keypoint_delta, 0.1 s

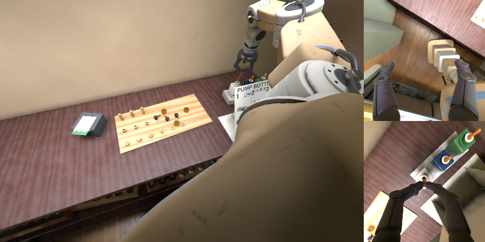R 332 462 679, 13 97 22, 86 0 -52, 1, tips 0 -9 145, 0 9 146. L -462 188 -80, 0 100 0, 67 0 75, 126, tips 0 75 146, 0 -74 147. Base. Head -48 53. Camera 1468, 0 80 60, 100 0 0

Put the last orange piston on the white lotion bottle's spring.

R499500499504500498496500503t500516492i500476487 L500500500 B500500500
